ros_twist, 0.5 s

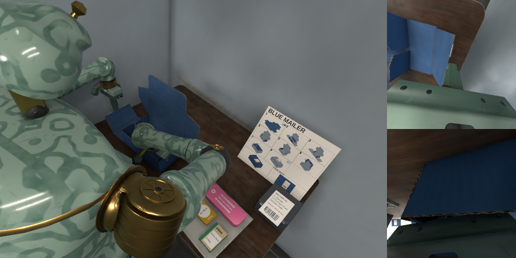R 469 -22 743, 44 -24 -86, 26 96 -14, 0. L 537 339 788, -4 -13 -99, 19 97 -13, 0. Base. Camera -45 -363 1532, 64 31 -71, 50 -86 8

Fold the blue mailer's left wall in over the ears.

right_twist: {linear: {x: 0.000, y: 0.000, z: 0.000}, angular: {x: 0.00, y: 0.00, z: 0.00}}
right_gripper: {position: 0.000}
left_twist: {linear: {x: -0.017, y: -0.080, z: -0.051}, angular: {x: -0.27, y: 0.05, z: 0.01}}
left_gripper: {position: 0.000}
cmd_vel: {linear: {x: 0.000, y: 0.000}, angular: {z: 0.000}}
